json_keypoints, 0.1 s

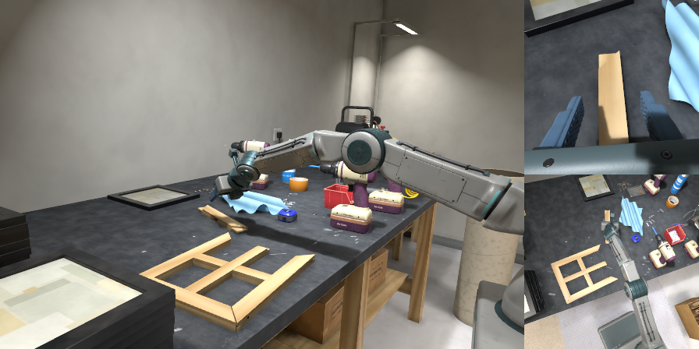R 925 -167 85, 73 -34 -59, -41 -91 1, 58. Base. Camera 202 787 402, 50 -84 -20, -85 -52 3
{"arm": {"points": [837.5, -126.7, 156.3, 941.2, -131.7, 84.7, 909.3, -202.5, 85.5]}, "base": [0.0, 0.0, 0.000]}

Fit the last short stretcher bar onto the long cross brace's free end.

{"arm": {"points": [815.7, -116.5, 133.2, 919.4, -121.4, 61.6, 887.5, -192.2, 62.4]}, "base": [0.0, 0.0, -0.001]}
